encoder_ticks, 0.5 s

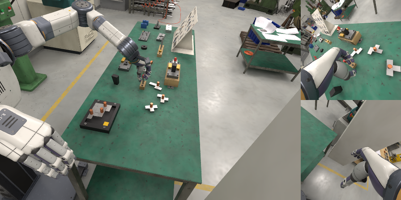R joints 107 51 -72 131 -98 100 -102, 432 -157 315, 0 0 -100, 100 0 0, 96, tips 15 -12 123, 21 106 124, 4 106 125, -13 107 122, -28 104 102. L joints 106 69 -114 106 58 -84 100, 540 442 123, -1 -3 -100, -52 -86 4, 25, tips 15 -26 124, 24 -67 125, 6 -67 125, -10 -40 66, -21 -39 59. Torso joints 665. Camera 659 -319 677, -6 73 -68, 98 17 9
3263,2626,1225,3539,927,3181,883,96,15,-12,123,21,106,124,4,106,125,-13,107,122,-28,104,102,3251,2828,755,3251,2708,1090,3184,25,15,-26,124,24,-67,125,6,-67,125,-10,-40,66,-21,-39,59,665

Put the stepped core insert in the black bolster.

3261,2627,1224,3541,925,3179,884,96,15,-12,123,21,106,124,4,106,125,-13,107,122,-28,104,102,3169,2641,763,2844,2805,1011,3342,25,15,-27,124,24,-66,125,6,-67,125,-10,-40,66,-21,-39,59,667
